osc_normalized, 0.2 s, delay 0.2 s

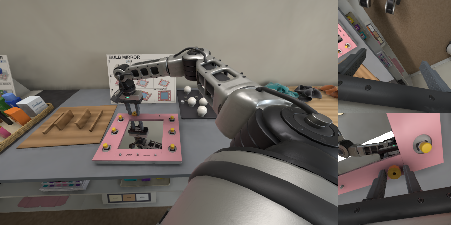R 541 -276 51, 0 0 -100, 82 57 0, 35. L 293 199 396, 0 0 -100, 0 100 0, 110. Base. Head -48 39. Camera 98 -63 427, 52 -57 -63, -74 -68 0

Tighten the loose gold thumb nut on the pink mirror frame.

[0.000, 0.000, 0.000, 0.001, 0.000, 0.666, 0.36, 0.000, 0.000, 0.000, 0.000, 0.000, 0.000, -1.00, 0.000, 0.000, 0.000, 0.000, 0.000]
